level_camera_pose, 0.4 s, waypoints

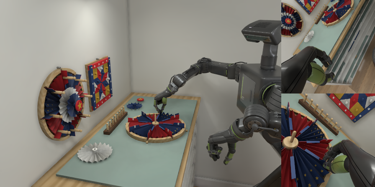R 103 588 1402, -3 100 2, -97 -4 25, 0, tips 15 40 125, 24 54 125, 6 52 125, -10 43 56, -22 42 51. L 269 504 749, -1 100 0, 66 0 -75, 22, tips 15 -28 125, 24 -65 125, 7 -65 125, -10 -41 66, -21 -40 59. Base. Camera 1511, -1 32 95, 100 3 0
R526647601497600502403496525000t500500500i500500500m500500500r500500500l500500500 L567626437499600500566500425022t500500500i500500500m500500500r500500500l500500500 B500500500

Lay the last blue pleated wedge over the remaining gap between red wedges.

R526648600497600502403497524017t500491499i500507500m500512501r500497504l500498505
